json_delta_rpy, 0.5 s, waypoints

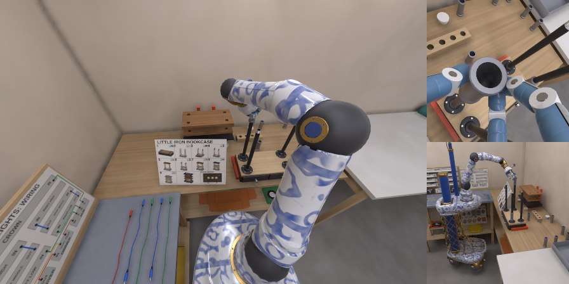R 585 -124 1218, 41 -64 -66, -85 -53 -1, 16, tips 0 -37 147, 5 2 147, -5 2 148. Base. Head -6 46. Camera 20 143 1608, 70 -7 -72, -10 -100 0

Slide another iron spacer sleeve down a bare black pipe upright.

{"arm": {"position": {"x": 0.5, "y": 0.0, "z": -201.1}, "rotation": {"roll": 0.1, "pitch": 0.0, "yaw": 0.0}, "grip": 0.16, "thumb": {"thumb_x": 0.0, "thumb_y": 15.0, "thumb_z": -4.4}, "index": {"index_x": -21.5, "index_y": -10.8, "index_z": -15.0}, "middle": {"middle_x": 21.2, "middle_y": -11.6, "middle_z": -15.5}}}
